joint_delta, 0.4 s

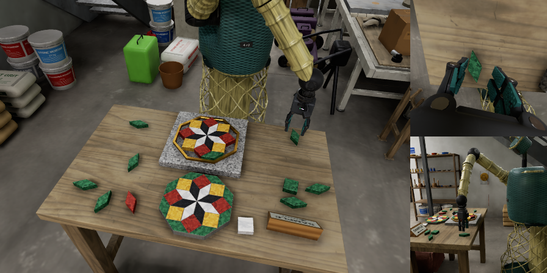R joints 130 -8 40 106 136 38 97, 607 159 72, -1 -1 -100, -44 -90 1, 53. Torso joints 635. Base. Camera 1458 -282 852, -72 5 -69, 6 100 1

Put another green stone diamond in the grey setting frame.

R492493506495492499504500 B500500500
